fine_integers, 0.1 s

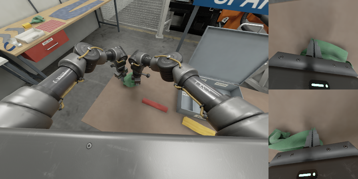R 587 -3 834, 0 0 -100, -100 -8 0, 2. L 633 128 834, 1 1 -100, 76 -65 0, 2. Base. Head 2 58. Camera 117 2 1495, 53 2 -85, 4 -100 0
58671,-314,83357,-23103,21273,3,225,63324,12813,83364,-28495,-13206,-172,230,0,0,0,363,10130

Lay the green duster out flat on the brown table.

58695,-409,84236,-22824,21575,5,16,63447,13022,84141,-28348,-13439,-42,0,0,0,3,383,10132
